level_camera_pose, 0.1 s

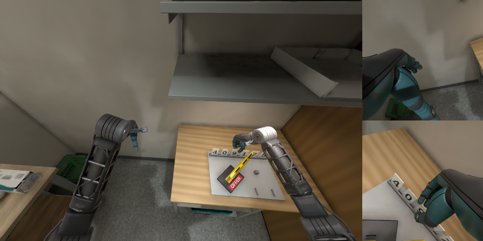R 348 660 391, 3 98 -21, -25 21 94, 18, tips 15 31 124, 21 64 125, 4 64 125, -13 64 121. L -213 468 336, 0 100 0, 28 0 -96, 96, tips 15 12 123, 21 -106 124, 4 -106 125, -13 -107 122. Base. Camera 859, 0 72 69, 100 0 0
R587665348503598479475521594018t500500500i500500500m500500500r500500500 L447617334500600500528500404096t500500500i500500500m500500500r500500500 B500500500

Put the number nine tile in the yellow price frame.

R591675355502596472491528596019t500499500i500501500m500499501r500500501
